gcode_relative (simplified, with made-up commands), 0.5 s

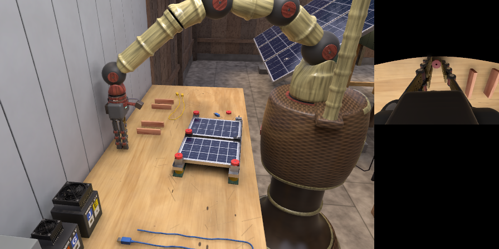R 693 367 24, 0 0 -100, 26 -97 0, 25. Base. Camera 136 1117 584, 32 -82 -47, -93 -36 -1

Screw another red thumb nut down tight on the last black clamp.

G91 G1 X-8.7 Y-3.0 Z23.3 A-0.1 B-0.2 C4.3 S14.1
